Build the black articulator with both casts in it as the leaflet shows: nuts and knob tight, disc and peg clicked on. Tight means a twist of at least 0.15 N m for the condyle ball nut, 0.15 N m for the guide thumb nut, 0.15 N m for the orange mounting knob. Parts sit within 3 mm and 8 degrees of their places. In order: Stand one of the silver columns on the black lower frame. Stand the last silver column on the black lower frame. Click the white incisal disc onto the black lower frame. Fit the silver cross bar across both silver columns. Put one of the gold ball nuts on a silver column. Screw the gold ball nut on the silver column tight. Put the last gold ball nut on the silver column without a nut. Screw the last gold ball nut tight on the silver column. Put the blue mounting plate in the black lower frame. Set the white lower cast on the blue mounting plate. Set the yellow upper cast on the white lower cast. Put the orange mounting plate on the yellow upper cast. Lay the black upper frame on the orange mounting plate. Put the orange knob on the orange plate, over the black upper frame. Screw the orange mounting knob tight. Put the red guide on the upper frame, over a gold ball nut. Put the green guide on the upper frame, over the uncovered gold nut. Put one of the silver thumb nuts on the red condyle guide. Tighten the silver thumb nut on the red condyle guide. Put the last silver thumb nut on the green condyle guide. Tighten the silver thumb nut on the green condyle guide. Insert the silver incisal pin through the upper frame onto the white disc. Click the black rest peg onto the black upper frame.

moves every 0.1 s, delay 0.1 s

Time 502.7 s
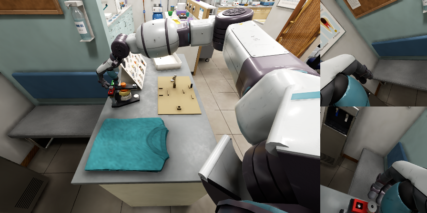C545 R431609396501600501401500514034t521531653i534585655m509585654e568533376 L362528300500600501573501432119t522514652i530370654m506370654e359546196 E453545

R499500501499469500500e490535503
R500501501499465500500e482542503
R500501501499460500500e472544502
R499500501499455499500e460544500
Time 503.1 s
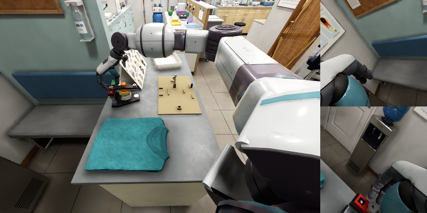C545 R431608396500600501405500468034t521531653i534585655m509585654e564544377 L362528300500600501573501432119t522514652i530370654m506370654e359546196 E453545

R499501501499449499500
R499502500499446498500
R498500500499454498500
R498500499499466498500e456495496
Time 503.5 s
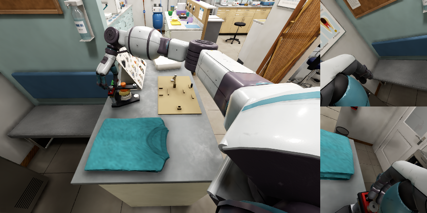C546 R431608396498600500448500414034t521531653i534585655m509585654e546557377 L362527300500600501573501432119t522514652i530370654m506370654e359546196 E453545

R499500499500482498500
hold
R501500499500499499500
hold
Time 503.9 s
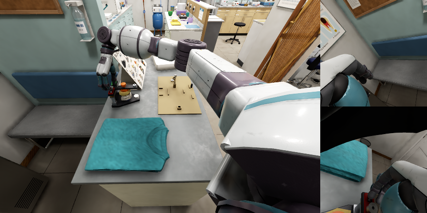C545 R431609397500600500469500405034t521531653i534585655m509585654e534556376 L362528300500600501573501432119t522514652i530370654m506370654e359546197 E453545

hold
R499503500498500500500
R499505501496500501500i500499500
R500506501496500501500t500504500i500495500m500497500
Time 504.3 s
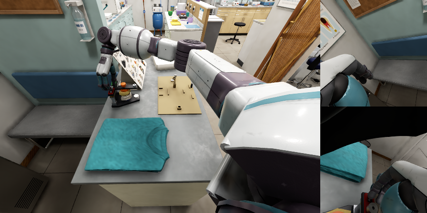C545 R431609396499600498469498405034t521531653i534585655m509585654e534556376 L362528300500600501573501432119t522514652i530370654m506370654e359546197 E453545

Rt500505500i500494500m500495500
Rt500505500i500494500
Rt500504500i500494500m500495500
Rt500504500i500494500m500495500
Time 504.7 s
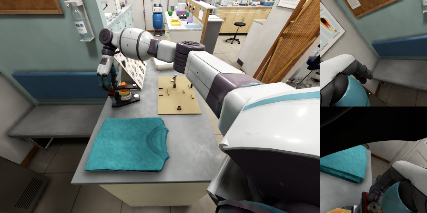C545 R430610396498600495469495405023t521536653i534579655m509580654e533557376 L362528300500600501573501432119t522514652i530370654m506370654e359546196 E453545

Rt500504500i500494500m500495500
Rt500504500i500493500m500501500
Rt500499500i500496500
Rt501511497i498494498m499493498
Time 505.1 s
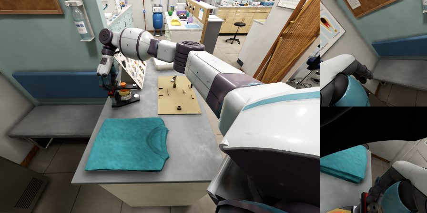C545 R430610396498600495469495405017t522538654i535573656m509578655e533557376 L362528300500600501573501432119t522514652i530370654m506370654e359546197 E453545

Rt502522492i497489495m499488495
Rt503529489i497486494m499485494
Rt502525491i498488495m499488495
R500500500500506500500t501519494i498490496m499491496
R500500500500516500500
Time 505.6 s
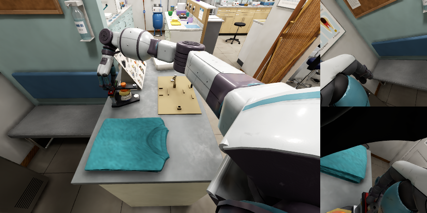C545 R431610396499600495469495405013t522541653i534572655m509576654e533557376 L362528300500600501573501432119t522514652i530370654m506370654e359546197 E453545

R501500500500529500500e538499504
R502500500500541500500t503522493i498489496m500489496
R502499499500548501500t504524492i498488496m500487495
R502499499500549502500t505526490i497487495m500486494e560493499
